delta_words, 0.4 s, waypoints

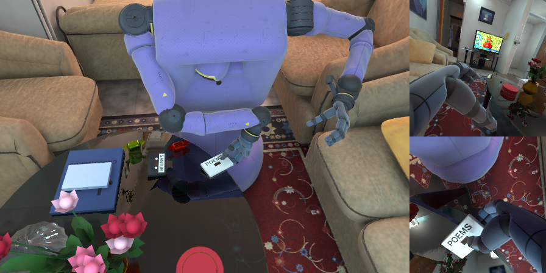R 63 802 655, -77 41 -48, 34 91 22, 26, tips 17 20 105, 26 62 106, 7 62 106. L 337 613 606, -78 52 -34, -26 23 94, 83, tips 17 11 104, 26 -92 107, 7 -92 107. Camera 814, -1 72 69, 100 2 0

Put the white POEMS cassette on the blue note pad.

R right 0 close 12t501508499i500492499m500494499 L right 0
